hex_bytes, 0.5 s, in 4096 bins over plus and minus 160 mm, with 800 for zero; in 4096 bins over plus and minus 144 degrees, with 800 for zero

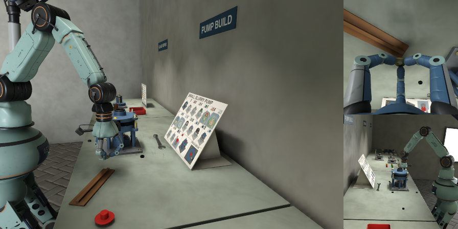R -249 346 780, 1 100 0, 15 0 99, 19, tips 0 -20 132, 14 8 132, -14 8 132. Base. Camera 1258, 0 22 98, 100 -1 0

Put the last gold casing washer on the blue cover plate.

823B463628017FE813F7D80080D7F48147F87FE7F07F07FE800800800
